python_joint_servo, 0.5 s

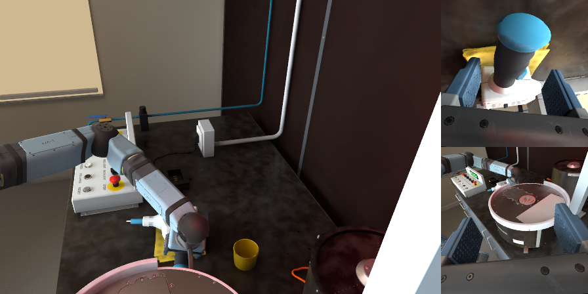R joints 55 19 -17 95 -68 80 -43, 607 -127 457, -13 99 -7, 99 14 9, 94. L joints 42 79 -56 97 -107 105 -43, 434 641 86, -40 24 -89, -81 -54 22, 80. Torso joints 274. Camera 851 80 866, -40 75 -53, 87 49 3
right.servo_j([0.953, 0.328, -0.301, 1.650, -1.185, 1.397, -0.756])
right.gripper.move(0.094)
left.servo_j([0.734, 1.378, -0.972, 1.698, -1.861, 1.832, -0.747])
left.gripper.move(0.080)
torso.move(0.274)

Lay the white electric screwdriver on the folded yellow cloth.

left.servo_j([0.798, 1.421, -0.916, 1.761, -1.807, 1.951, -0.744])
